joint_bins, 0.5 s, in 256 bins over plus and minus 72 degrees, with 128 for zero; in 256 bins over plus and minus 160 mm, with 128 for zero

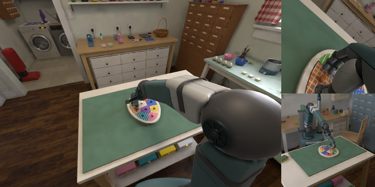R joints -23 6 118 23 5, 501 207 50, -8 2 -100, 94 33 -7, 35, tips 15 22 124, 24 72 125, 6 71 125. Torso joints 474. Base. Camera 25 173 574, 75 0 -66, 0 -100 0

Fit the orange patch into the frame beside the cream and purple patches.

129 116 119 145 125 92 128 128 128 128 128 128 128 128 128 128 128 128 128
